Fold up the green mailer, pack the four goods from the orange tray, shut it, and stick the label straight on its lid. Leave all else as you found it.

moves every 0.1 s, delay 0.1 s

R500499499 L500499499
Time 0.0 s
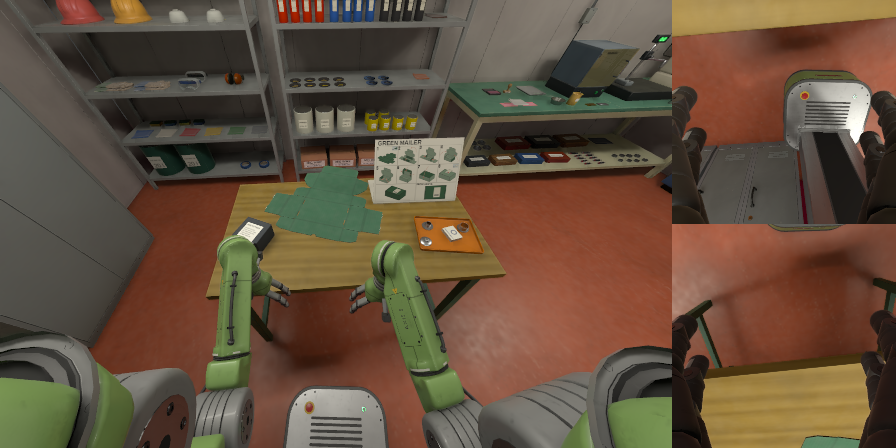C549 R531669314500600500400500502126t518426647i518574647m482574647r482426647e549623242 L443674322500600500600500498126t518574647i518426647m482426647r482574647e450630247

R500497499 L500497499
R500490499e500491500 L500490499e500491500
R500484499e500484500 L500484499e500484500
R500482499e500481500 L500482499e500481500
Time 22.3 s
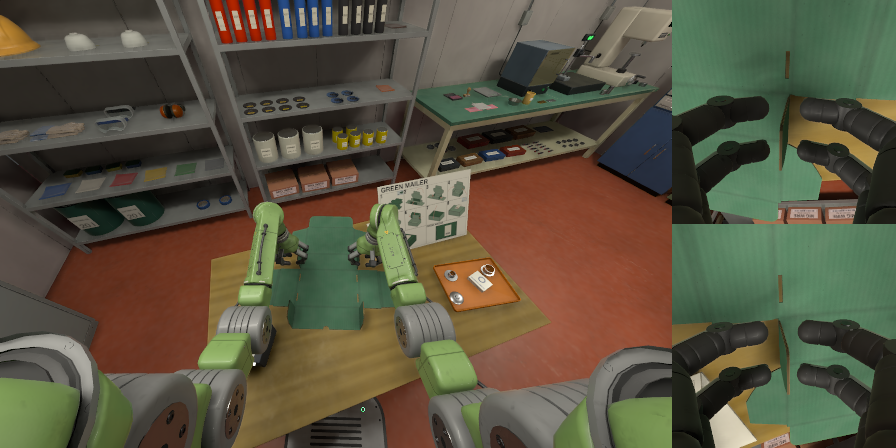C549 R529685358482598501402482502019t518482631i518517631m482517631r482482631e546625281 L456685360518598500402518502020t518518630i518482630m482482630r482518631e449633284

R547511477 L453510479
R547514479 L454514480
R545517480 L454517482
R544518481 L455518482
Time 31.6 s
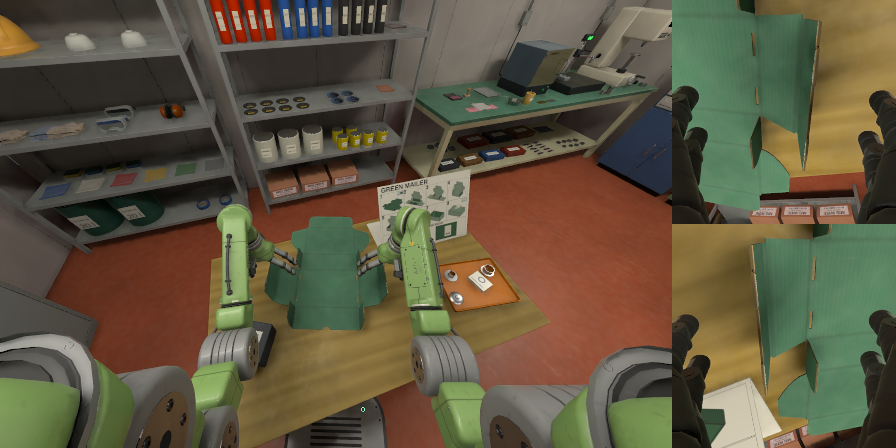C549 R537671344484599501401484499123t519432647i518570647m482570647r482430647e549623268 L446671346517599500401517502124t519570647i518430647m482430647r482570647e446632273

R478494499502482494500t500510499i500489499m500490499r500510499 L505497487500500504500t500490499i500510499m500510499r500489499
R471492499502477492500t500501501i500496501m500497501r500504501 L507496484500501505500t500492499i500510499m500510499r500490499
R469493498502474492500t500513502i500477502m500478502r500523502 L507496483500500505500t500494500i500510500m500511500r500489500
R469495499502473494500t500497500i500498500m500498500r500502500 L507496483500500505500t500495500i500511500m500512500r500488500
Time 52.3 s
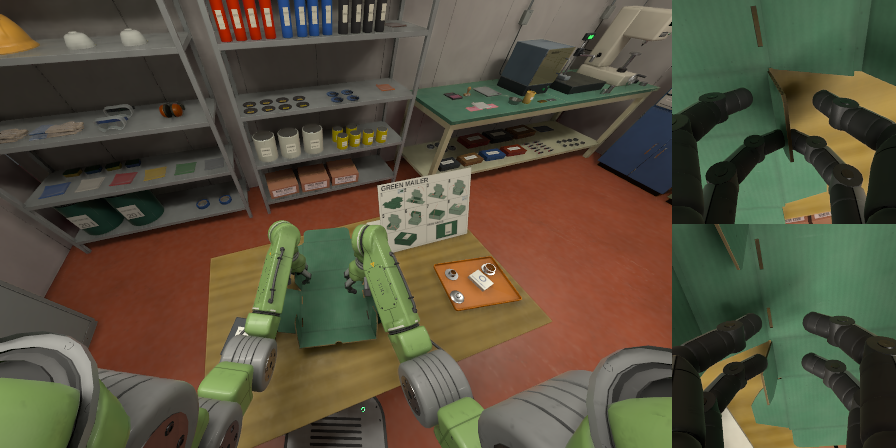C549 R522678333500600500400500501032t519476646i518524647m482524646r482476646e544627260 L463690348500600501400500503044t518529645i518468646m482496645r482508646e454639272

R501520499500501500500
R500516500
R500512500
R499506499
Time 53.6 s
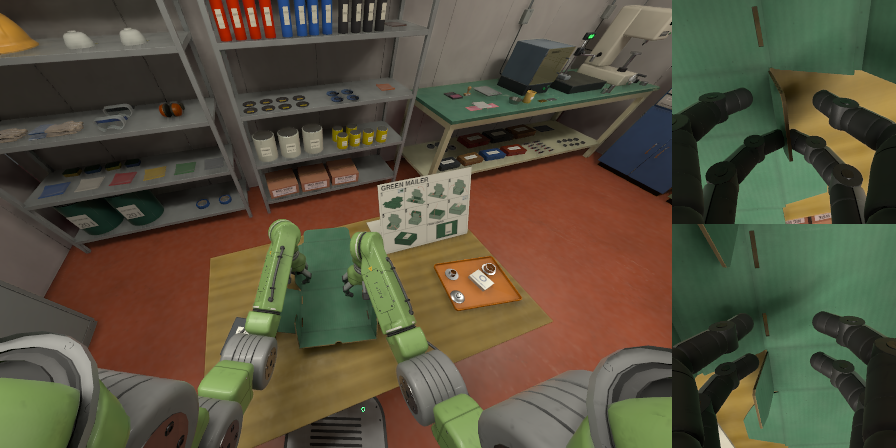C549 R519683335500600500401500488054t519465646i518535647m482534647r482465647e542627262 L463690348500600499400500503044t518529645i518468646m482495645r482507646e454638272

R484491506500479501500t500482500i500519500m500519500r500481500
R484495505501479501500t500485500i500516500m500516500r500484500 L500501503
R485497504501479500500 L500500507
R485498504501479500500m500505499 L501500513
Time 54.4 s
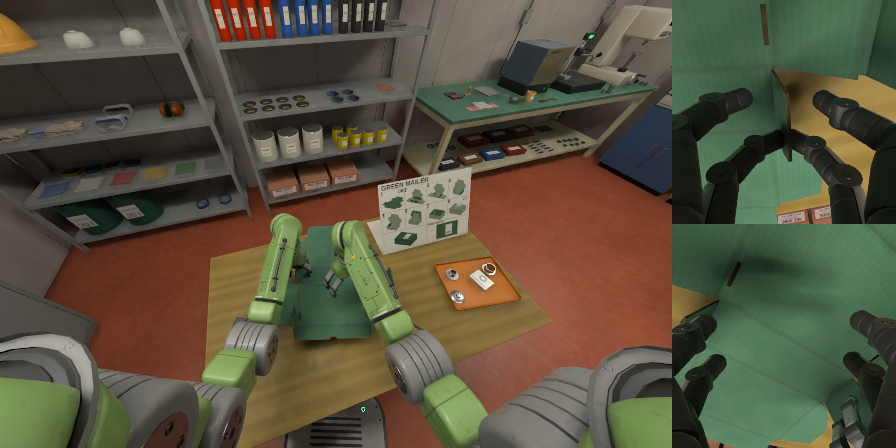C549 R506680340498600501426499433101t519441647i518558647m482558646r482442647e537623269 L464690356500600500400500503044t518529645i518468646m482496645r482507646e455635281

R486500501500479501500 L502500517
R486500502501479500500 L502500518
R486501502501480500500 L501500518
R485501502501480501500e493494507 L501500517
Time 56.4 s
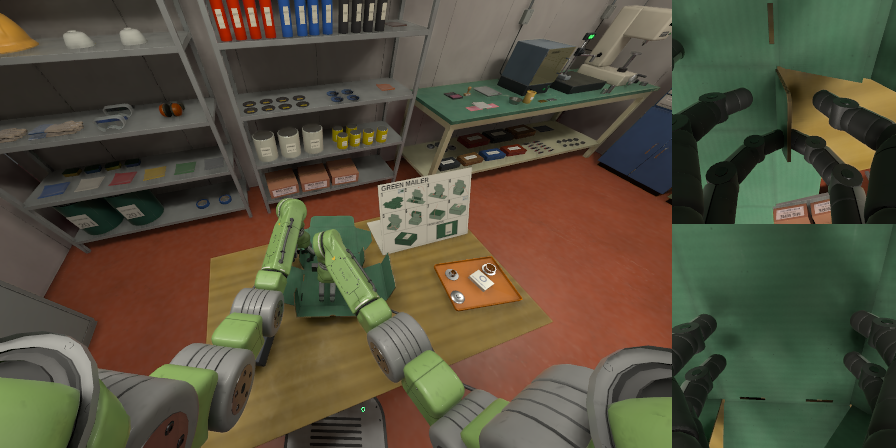C549 R493698344496600500501500400101t519441647i518559647m482559646r482442647e531625276 L466690371500600500400500501044t518529645i518468646m482496645r482507646e457628294

R503519500 L505500499500498500500
R501515499 L504500499500498500500
R501518496 L503501499
Ri500495501
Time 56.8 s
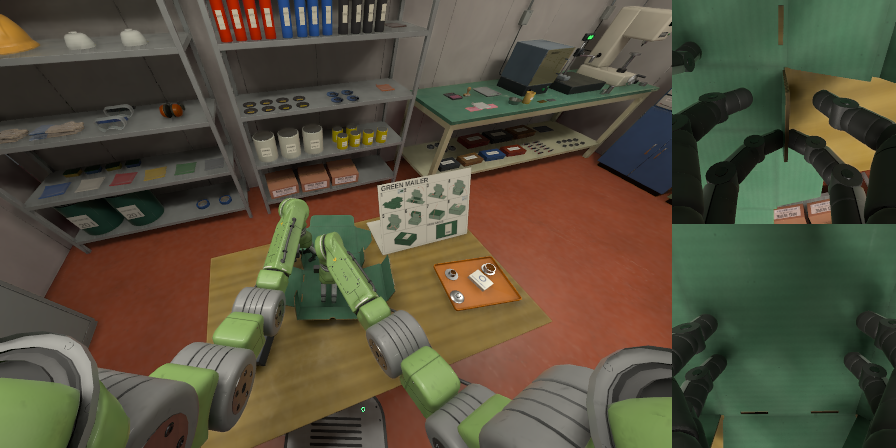C549 R493701347496600501502501400105t519442647i518563645m482559646r482442647e530625280 L467689372499600500400499499044t518529645i518468646m482495645r482507646e457628296

Ri500494502r500498499
Ri500493503m500500501
R502518495
R502518495i500491503m500499501
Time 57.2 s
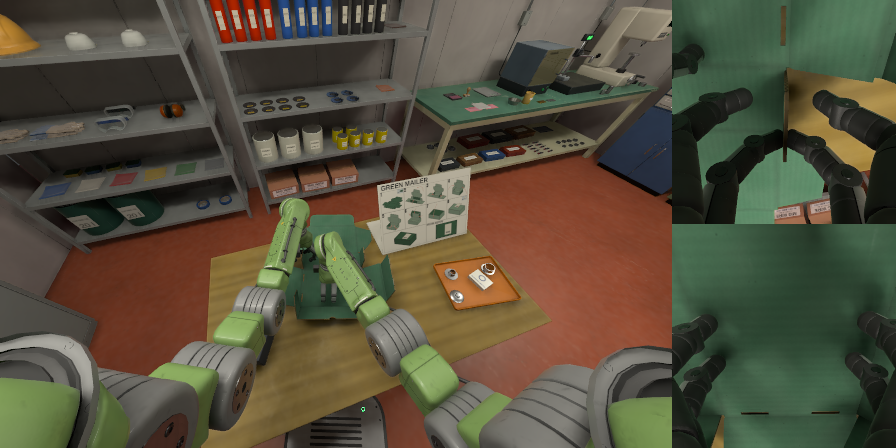C549 R493701347497600501502501400105t519442646i518563645m482560646r482441646e530625280 L467689372499600500400499499044t518529645i518468646m482495645r482507646e457628296

Rt499498500i500490503r500500501 L501502500
Rt499497501i500489503 L502500499
Ri500488503m500498501 L503498497
Rt499497501r500501500 L503496494
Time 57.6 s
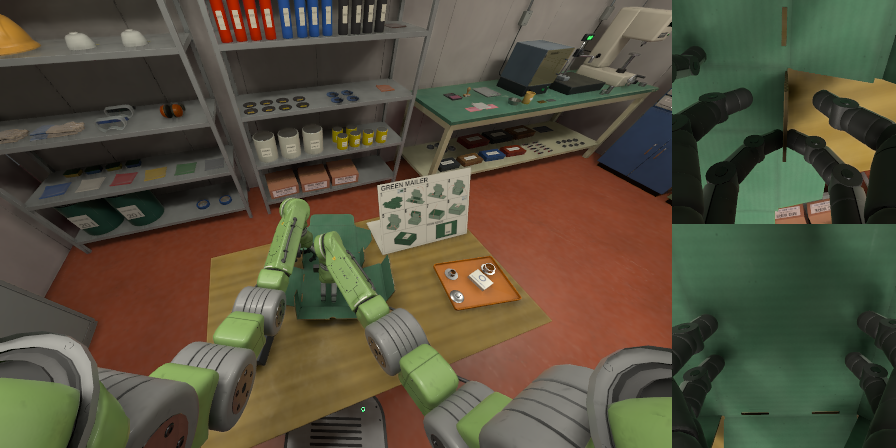C549 R493701347497600501502501400105t519442647i518563645m482559646r482440647e530625280 L468689371499600500400499499044t518529645i518468646m482495645r482507646e458628296

Ri500487503 L502495491
Ri500490503m500497501 L501494488
Rt500503501i500488503m500492502r500506501 L501494485
Rt500508501i500483503m500486502r500512502 L501494481
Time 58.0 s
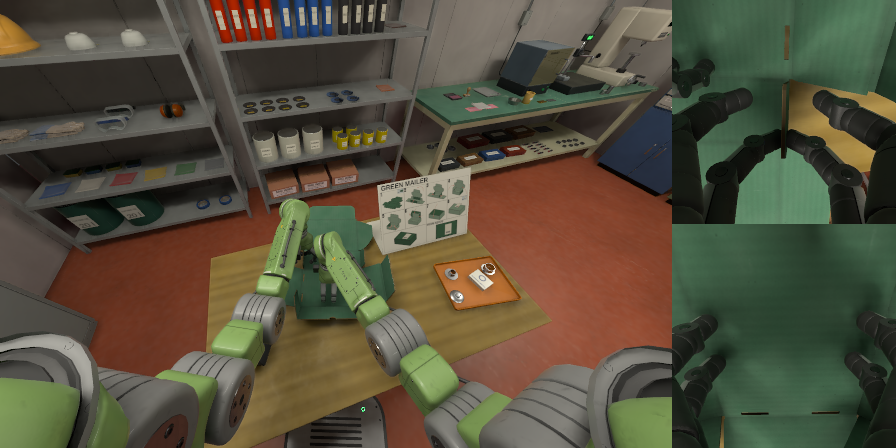C549 R493701347497600501502501400105t518442647i518563646m482559646r482442647e530625280 L468686366500600500400500499044t518529645i518468646m482495646r482507646e457630291

Ri500483502r500511501 L501496478
Rt500506501i500484502m500486501r500509501 L500500475
Ri500485502m500488501r500508501 L500503475
Rt500503500i500488502m500492501r500504500 L500504483
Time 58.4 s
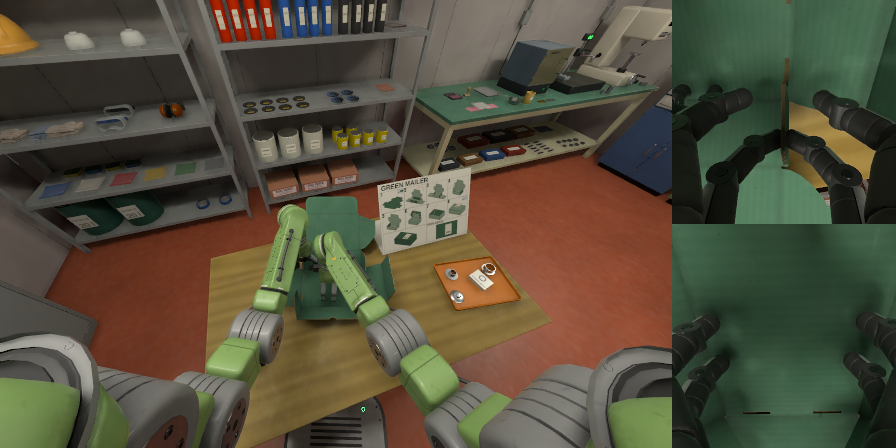C549 R493701347497600501502501400102t519444647i518562645m482558646r482445647e530625279 L468685357500600501400500499044t518529645i518468646m482495646r482507646e457634282

Rt500502500i500490502m500495501r500503500 L500504492
Rt500501500i500492502m500496501r500502500
Ri500493502m500498501r500501501
R502518494500500500500t500500501i500494502m500498501r500500501 L500503497
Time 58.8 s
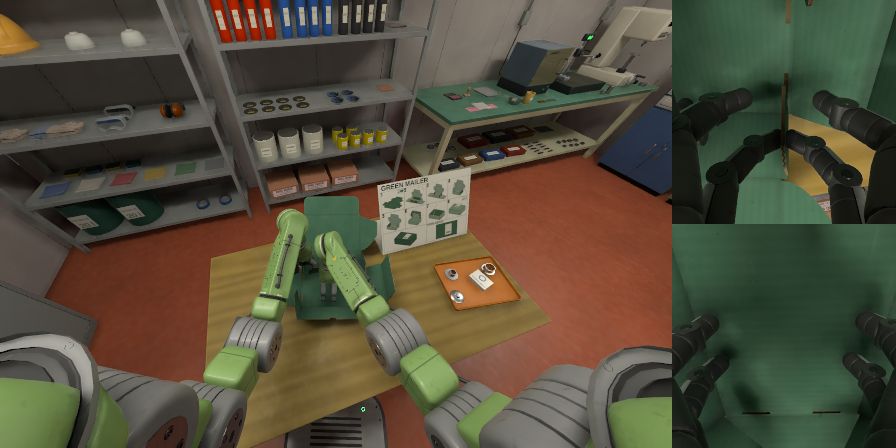C549 R493701347496600500502500400103t519443646i518562645m482558646r482445647e530625280 L468685356500600501400500499044t518529645i518468646m482495646r482507646e457635280

Rm500499501r500499501 L500506489
Ri500495502 L500509480
Rt499499500r500498500 L500512477
L500513480
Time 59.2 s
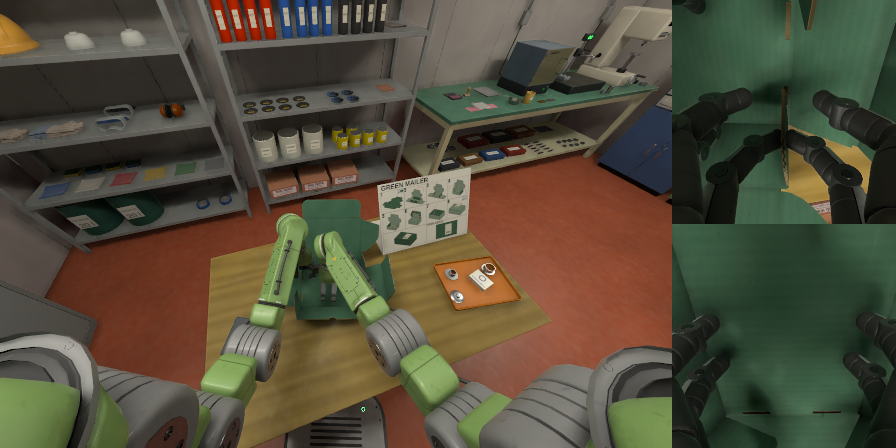C549 R493701347497600501502501400103t519444647i518562645m482558646r482445647e530625279 L468687350500600501400500499044t518529645i518468646m482495646r482507646e456637275

L501512485
L501511488
L500509491
L500507493
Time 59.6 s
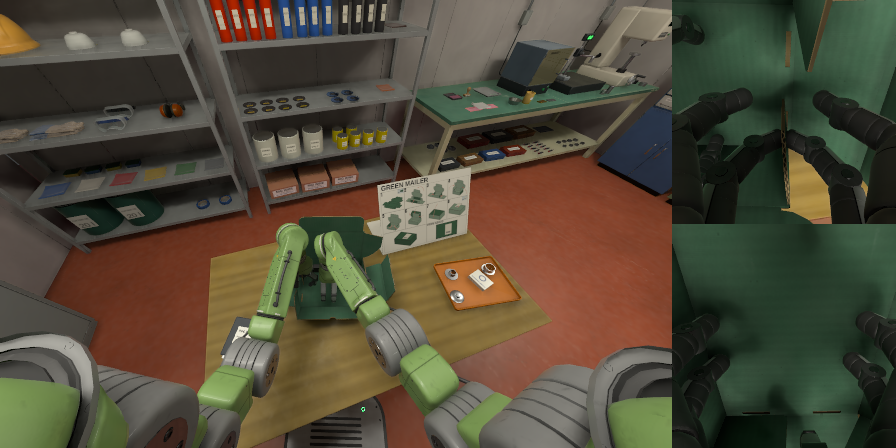C549 R493701347497600501502501400103t519443646i518562645m482558646r482445647e530625279 L469691346500600501400500499044t518529645i518468646m482495646r482507646e455639270

Rm500500501
hold
hold
R502516494t500510501i500481503m500483501r500513501 L500507496
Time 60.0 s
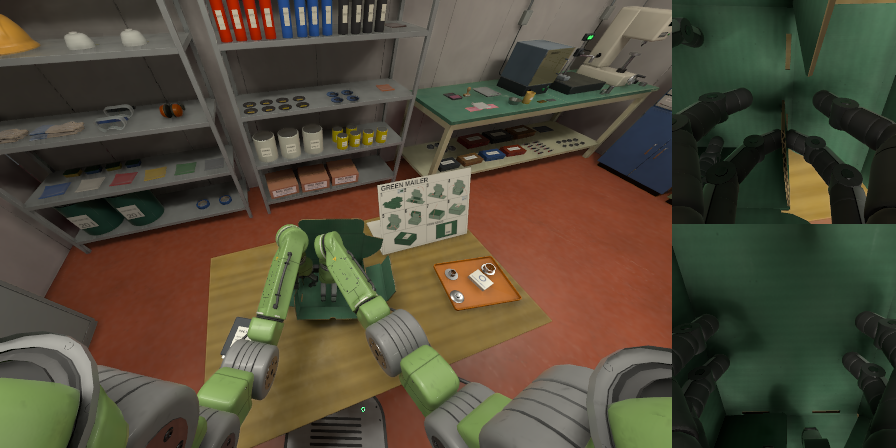C549 R493701347496600501502501400103t519443646i518562645m482557646r482445647e530625279 L469691346500600502400500498044t518529645i518468646m482495646r482507646e455639270

R502513494t500525499i500460499m500463497r500534497 L500508496
R502505495t500540495i500440490m500443488r500554489 L500508496
R502496495t500541491i500436484m500444482r500555483 L500506498
R501482494t500534489i500449479m500462482r500538482
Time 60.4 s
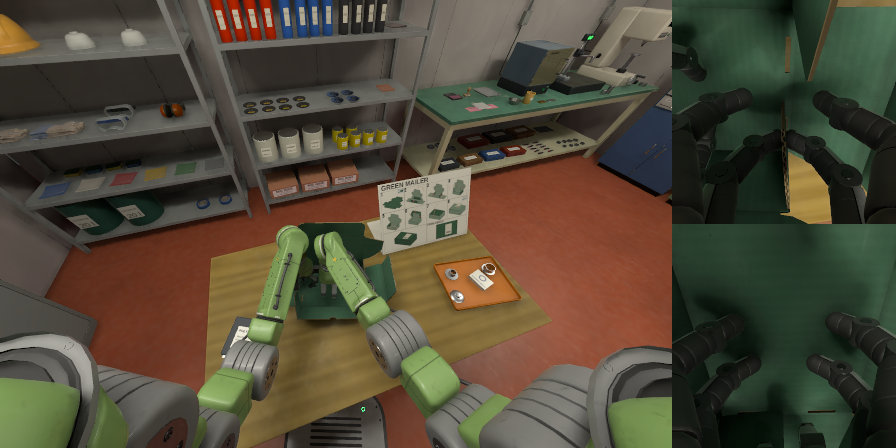C549 R494700345497600499502500400017t518479643i518512640m482508638r482491639e531625278 L469691345500600502400500499044t518529645i518468646m482495646r482506645e456639269

R501466493501502501500t500529488i500469484m500475487r500527486
R507468492500510500500t500488507i500525513m500521510r500481509
R508482496500510500500t500486507i500526513m500521510
R504494499
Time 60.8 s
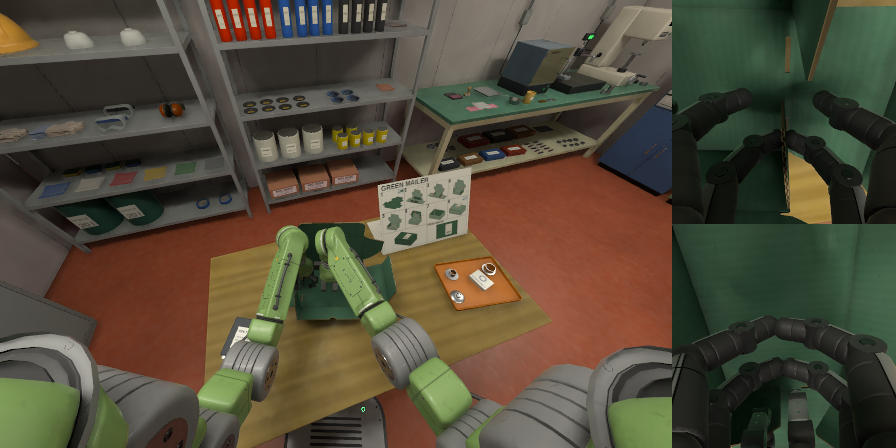C549 R495689342497600501492501400016t518481645i518513643m482515644r482484644e533623274 L469691345500600501400500499044t518529645i518468646m482495646r482506645e455639269

R500499500499501500500t500495501
Rt500499500
Rt500499500
L500499499500500500500
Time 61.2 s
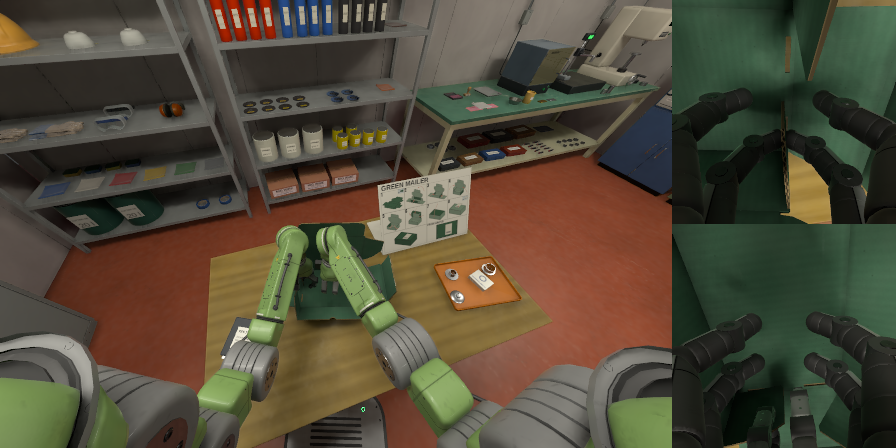C549 R495689342497600500491500400033t518476646i518525647m482525646r482475646e533623274 L469691345500600501400500499044t518529645i518468646m482495646r482506645e456639269

hold
hold
hold
hold
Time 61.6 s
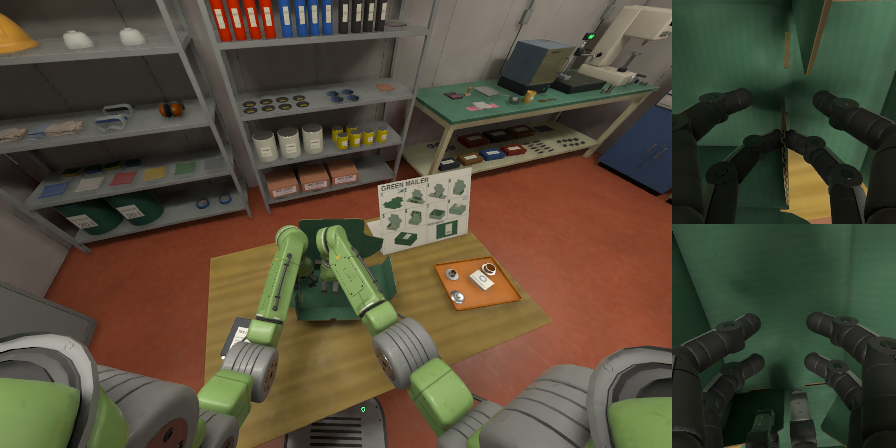C549 R495689342497600500492500400034t518475646i518525647m482525646r482475646e533623273 L469691345500600502400500498044t518529645i518468646m482495646r482506645e455639268

hold
R506493498500508500500 L500507497498500500500
R511486498500515500500 L500510495497500500500
R513483498500518500500 L500509495497500500500
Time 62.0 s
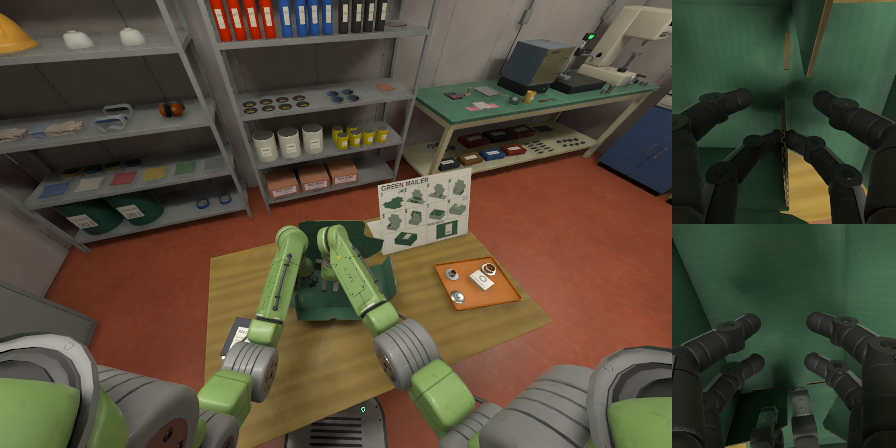C549 R497686342497600501481500402034t518475646i518525647m482525646r482475646e534623272 L469692344500600502400500498044t518529645i518468646m482495646r482506645e455639268

R513484498500519499500
R515484498499522499500
R517482497499524500500
R520485496499525499500
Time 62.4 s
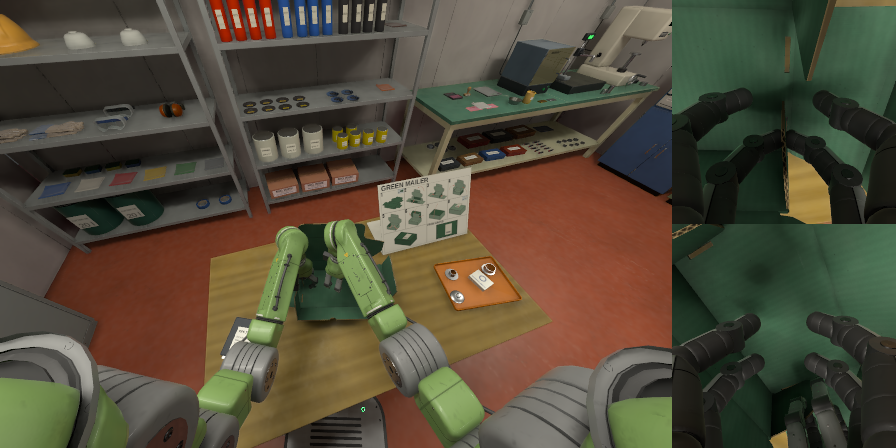C549 R503679341497600501452500412034t518475646i518525647m482525646r482475646e537622270 L469692344500600502400500498044t518529645i518468646m482495646r482506645e455639268

R521488495499526499500
R521492494499526499500
R522495494499525499500
R522497494499525499500
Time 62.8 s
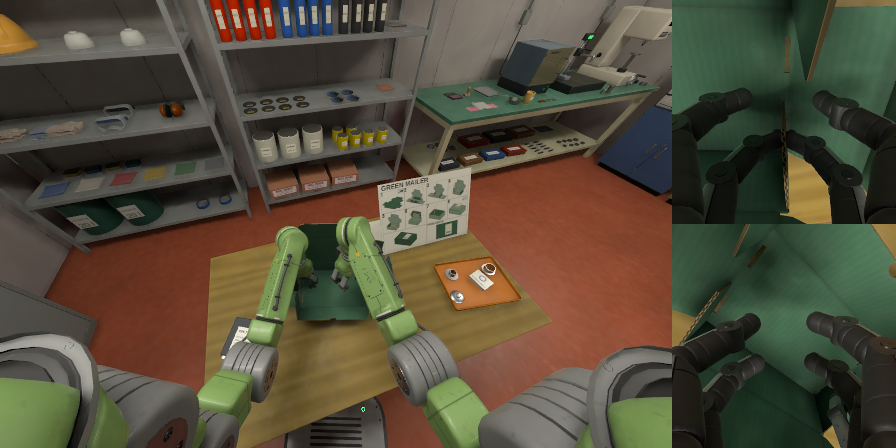C549 R512675339498600501424500436034t518475646i518525647m482525646r482475646e540623267 L469692344500600502400500498044t518529645i518468646m482495646r482506645e455639268

R523498493499526499500
R523498493500526499500
R523499493500525499500
R523502494499525499500
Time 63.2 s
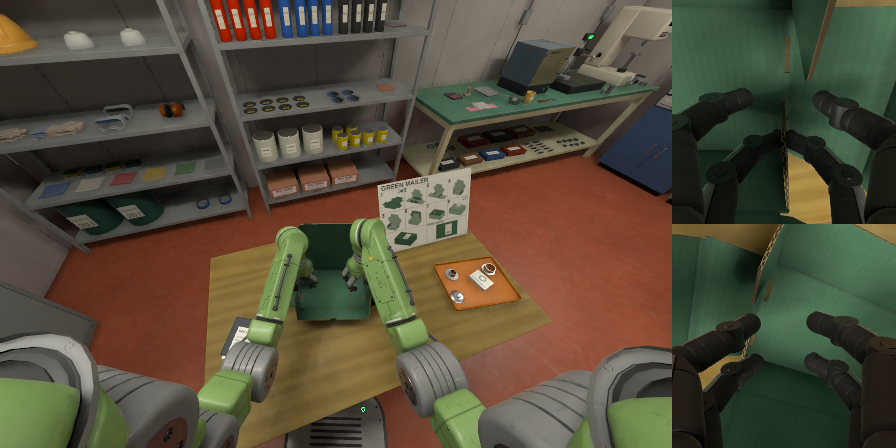C549 R522674336500600501405500468034t518475646i518525647m482525646r482475646e543625263 L469692344500600502400500498044t518529645i518468646m482495646r482506645e455639268

R521507494499524500500
R516514495499518500500
R510520496500511499500
R504522498500505499500e501507496
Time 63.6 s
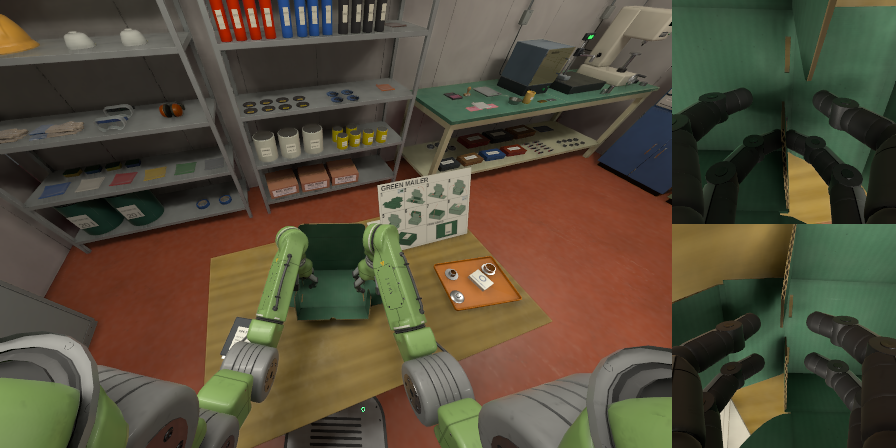C549 R529679334500600500400500494034t518475646i518525647m482525646r482475646e545628260 L469692345500600502400500498044t518529645i518468646m482495646r482506645e455639269

R501521499e501505498
R500517500
R500512500
R500505500
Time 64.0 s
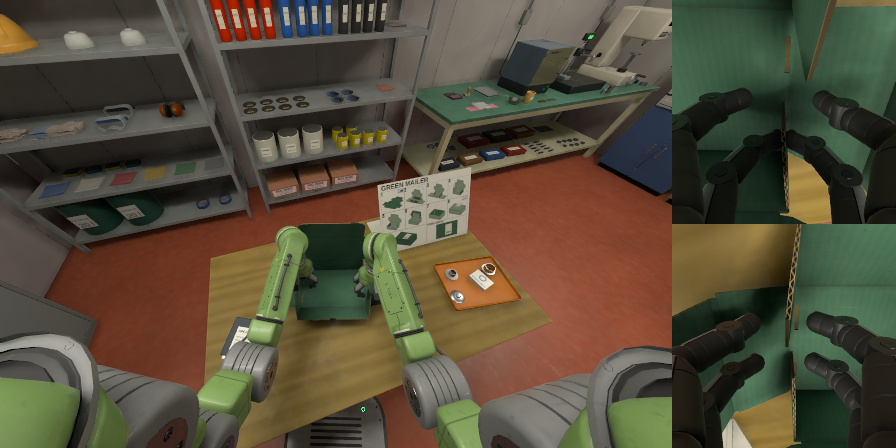C549 R529687334501600500400501496034t518475646i518525647m482525646r482475646e545630260 L469691345500600502400500498044t518529645i518468646m482495646r482506645e455639268

hold
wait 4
R499500500
hold
hold
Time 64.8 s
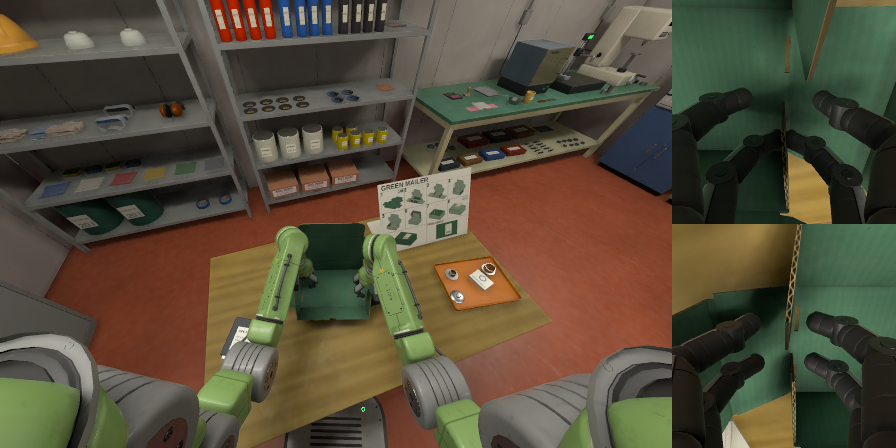C549 R529687335500600500400500496034t518475646i518525647m482525646r482475646e545630259 L469691345500600502400500498044t518529645i518468646m482495646r482506645e455639269

hold
Rt500520498i500489500
Rt500530489i500481494
Rt500530486i500481493
Rt500524485i500482492
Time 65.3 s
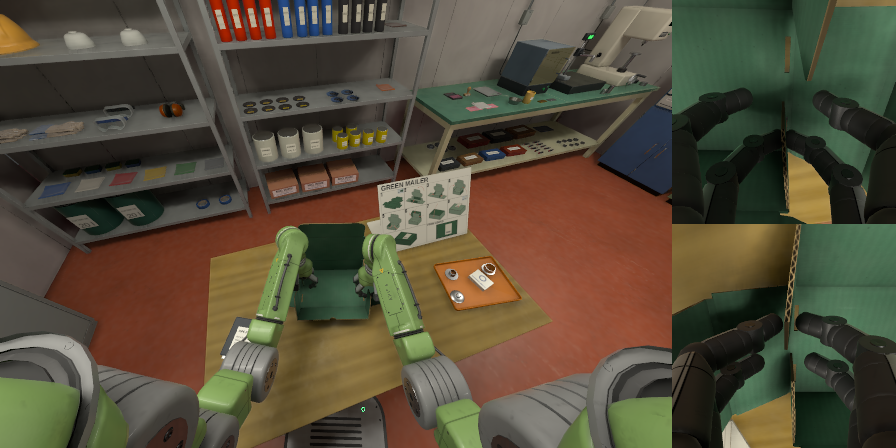C549 R529687334500600500400500496000t518499640i518514644m482525646r482475646e545630259 L469691345500600502400500498044t518529645i518468646m482495646r482507645e455639269

R500499500t500524483i500482491
Rt500523484
Rt500521485
Rt500518486i500477489
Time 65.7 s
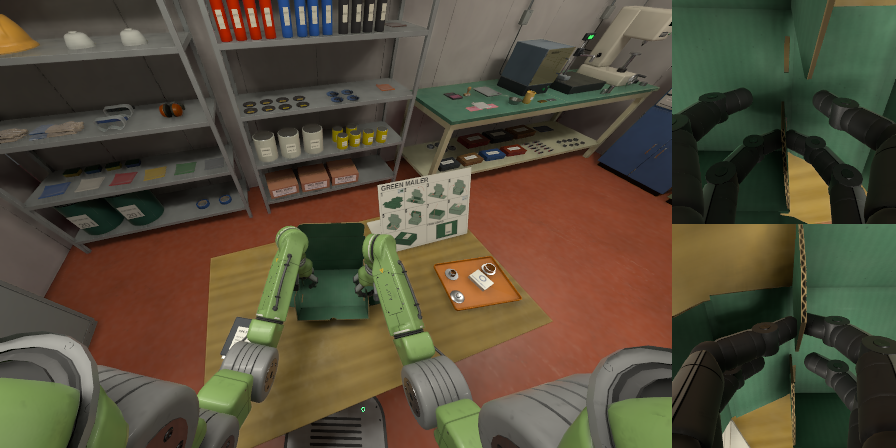C549 R529687335500600500400500496000t518505638i518518644m482525646r482475646e545630259 L469691345500600502400500498044t518529645i518468646m482495646r482506645e455639268

Rt500517487i500475489
Rt500516487
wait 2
R501504505
R501508511
R501510515 L499507497
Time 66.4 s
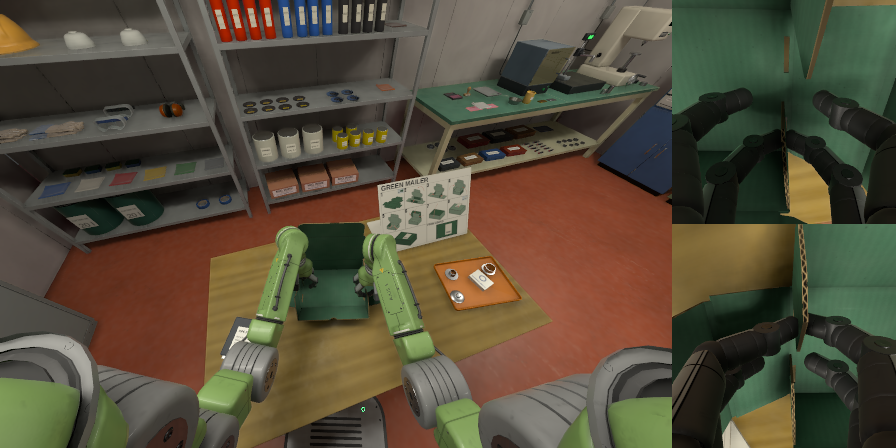C549 R529688336500600500400500496000t518506638i518518644m482525646r482475646e545630262 L469691345500600502400500498044t518529645i518468646m482495646r482506645e455639269

R501513516
R500516514
R500517512
R500517509
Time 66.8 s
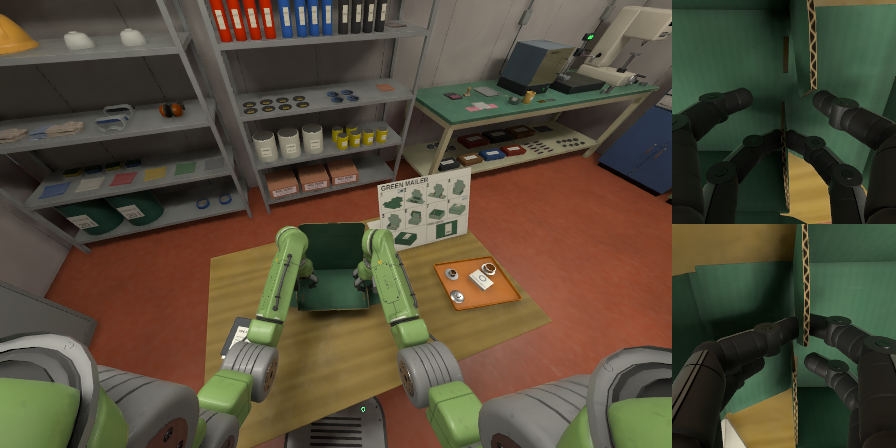C549 R529692343500600500400500496000t518506638i518519644m482525646r482475646e544631268 L469692345500600502400500498044t518529645i518468646m482495646r482506645e455639269

R500516506
R500513502
R500510500
hold
